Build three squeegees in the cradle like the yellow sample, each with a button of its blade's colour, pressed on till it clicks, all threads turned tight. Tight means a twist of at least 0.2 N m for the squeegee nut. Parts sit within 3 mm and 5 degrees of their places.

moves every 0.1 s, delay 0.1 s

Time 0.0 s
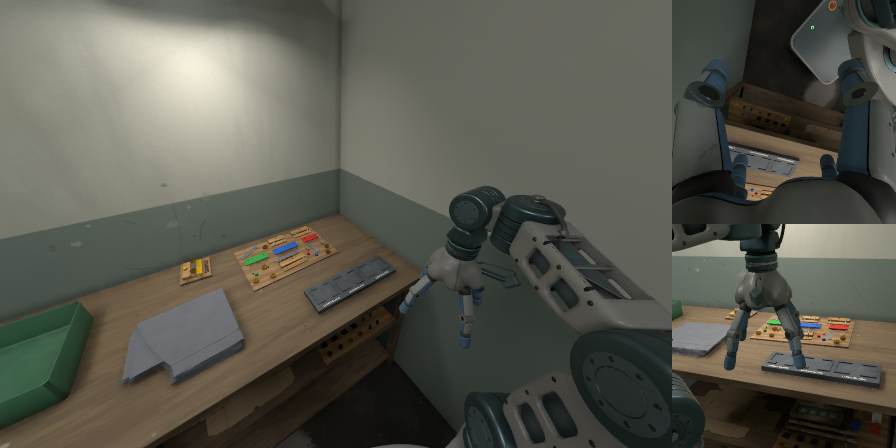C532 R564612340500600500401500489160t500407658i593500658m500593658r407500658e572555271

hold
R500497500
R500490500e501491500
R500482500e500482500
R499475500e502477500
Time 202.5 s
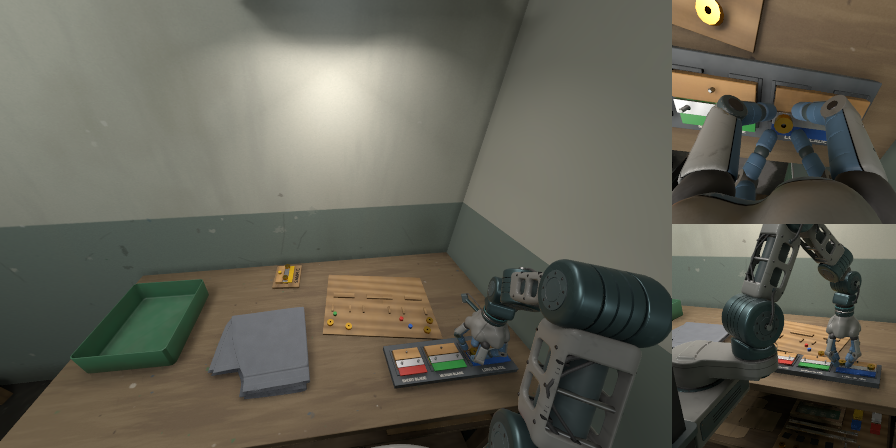C532 R611678349500600500592499461033t500474657i527500658m500527657r473500658e589562301

R500500500500441500500e503504495
R500500500500441500500
R500500499500441500500
R500500501500441500500
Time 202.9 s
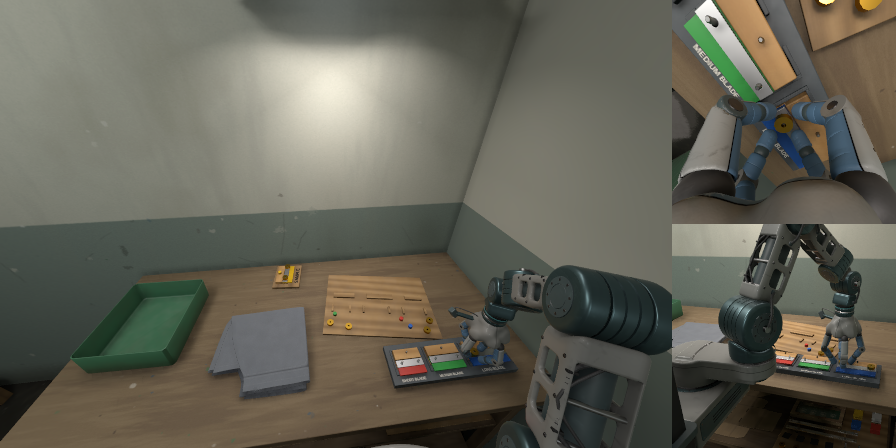C531 R610678349500600500584500554033t500474657i527500658m500527657r473500658e590564300

R500500501500441500500
R500500500500441500500
R500500500500441500500
R500500500500441500500e502505495
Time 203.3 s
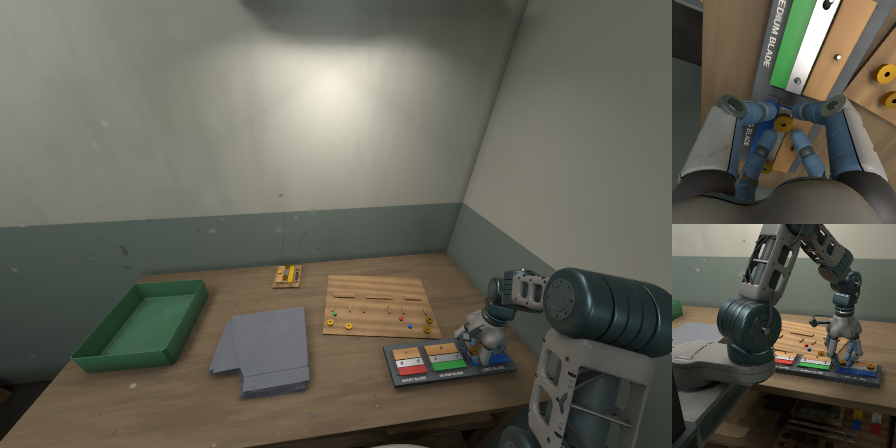C532 R611678349500600500513500599033t500474657i527500658m500527657r473500658e591564299

R500500499500441500500
R500500499500442500500
R499500501500441500500
R500500501500441500500
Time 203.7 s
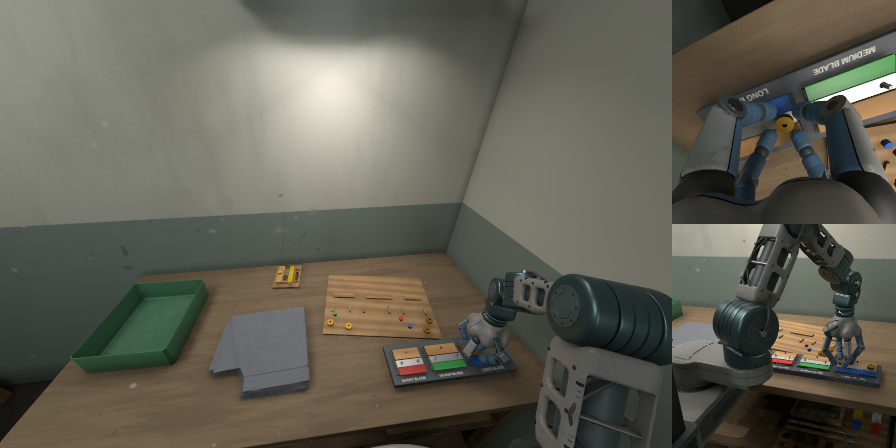C532 R610678349500600500433500574033t500474657i527500658m500527657r473500658e591566298

R500499499500441500500
R500500499500441500500
R500500500500441500500
R500500501500441500500
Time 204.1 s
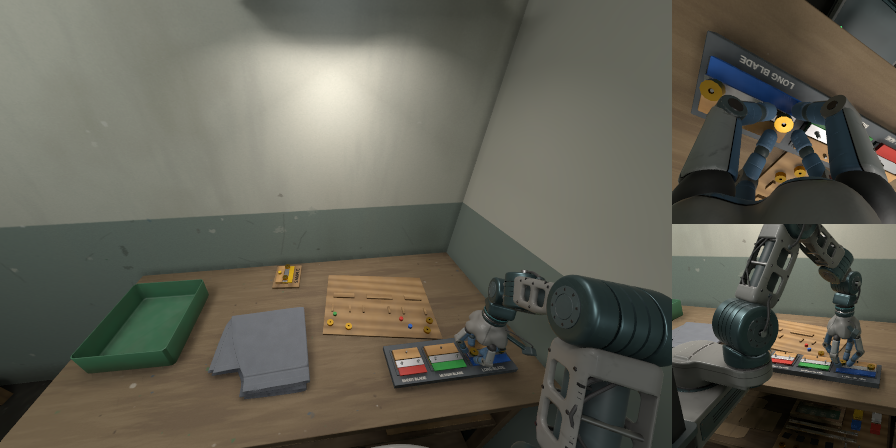C532 R611678349500600500400500496033t500474657i527500658m500527657r473500658e591566298

R500500501501441500500e500502495
R500500500501445500500
R500500499500465500500
hold
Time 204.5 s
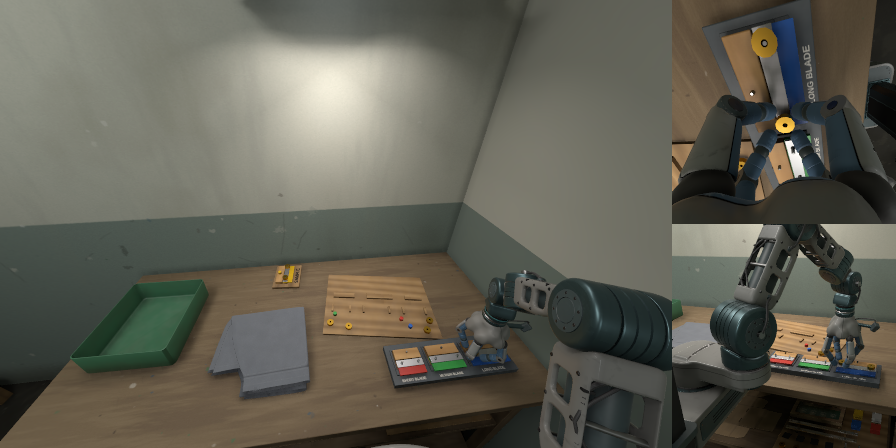C532 R611678349500600500433500425033t500474657i527500658m500527657r473500658e591567297

R500500500
hold
hold
R500500500500501500500t500504500i495500500m500496500r505500500
